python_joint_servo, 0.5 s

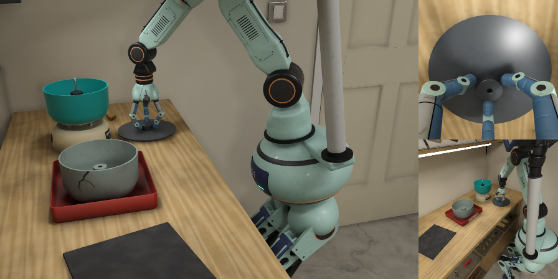R joints 31 19 111 7 42 0, 365 -230 31, -1 0 -100, 81 -59 0, 44, tips 0 -29 147, 27 16 146, -26 15 146. Torso joints 209. Base. Camera 568 1246 585, -26 -89 -38, -96 28 0
arm.servo_j([0.540, 0.329, 1.936, 0.128, 0.733, 0.000])
arm.gripper.move(0.044)
arm.move_thumb(0.000, -0.029, 0.147)
arm.move_index(0.027, 0.016, 0.146)
arm.move_middle(-0.026, 0.015, 0.146)
torso.move(0.209)
base.move(0.000, 0.000, 0.000)

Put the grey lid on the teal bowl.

arm.servo_j([0.539, 0.335, 1.940, 0.130, 0.720, -0.001])
arm.gripper.move(0.019)
arm.move_thumb(0.000, -0.006, 0.138)
arm.move_index(0.001, 0.001, 0.135)
arm.move_middle(0.000, 0.000, 0.134)
